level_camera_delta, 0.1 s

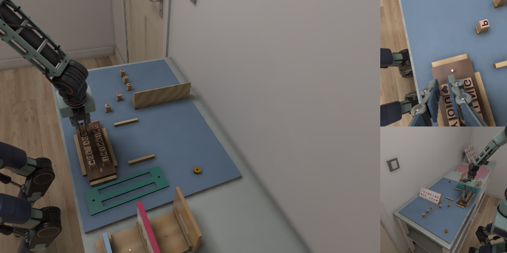R -293 695 647, -16 93 33, 90 0 43, 17. Base. Camera 781, 8 72 69, 99 -11 0

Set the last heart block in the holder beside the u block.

R500513500499501500494 B500500500
